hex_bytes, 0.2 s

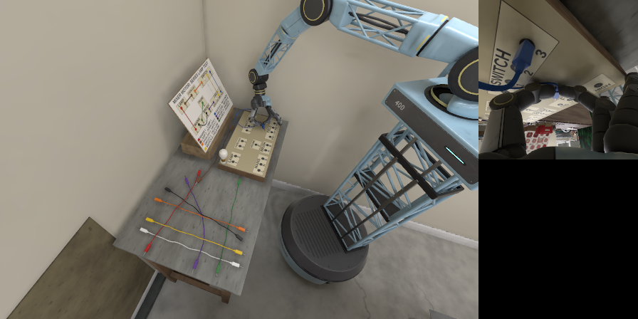R 193 880 953, 18 90 -40, 96 -7 28, 5, tips 0 -17 157, 30 121 160, 0 11 160, -30 99 175. Base. Camera 1732, 5 79 61, 100 -6 0

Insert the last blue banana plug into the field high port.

7F18027E5800800800FFF800800800800800800800800800800800800800800800
